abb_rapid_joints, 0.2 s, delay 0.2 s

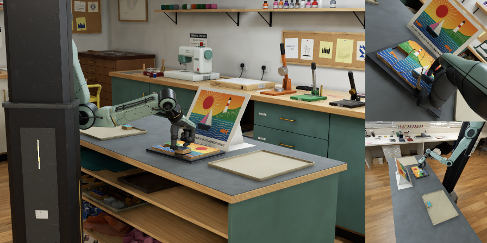R joints 92 10 98 32 -89 -55, 177 -493 40, 1 1 -100, 84 -54 0, 27, tips 22 24 130, 22 87 131, 8 54 75, -13 52 68. Torso joints 724. Base. Camera -2019 -658 599, 98 7 -20, 7 -100 0
MoveAbsJ [92.4,10.4,98.4,31.8,-88.7,-54.9], vmax, fine, tool0;
g_MoveTo 27.0;
Set_thumb [22.5,24.4,129.7];
Set_index [22.3,86.8,131.2];
Set_middle [7.8,54.3,75.5];
Set_ring [-13.4,52.2,67.7];
Set_torso [724.1];
Set_base [0.0,0.0,0.0];

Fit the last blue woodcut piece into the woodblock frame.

MoveAbsJ [92.5,10.4,97.1,32.0,-87.9,-55.5], vmax, fine, tool0;
g_MoveTo 12.2;
Set_thumb [22.8,33.1,127.0];
Set_index [23.6,77.8,128.4];
Set_middle [7.9,54.3,75.4];
Set_ring [-13.4,52.3,67.7];
Set_base [0.0,0.1,0.0];
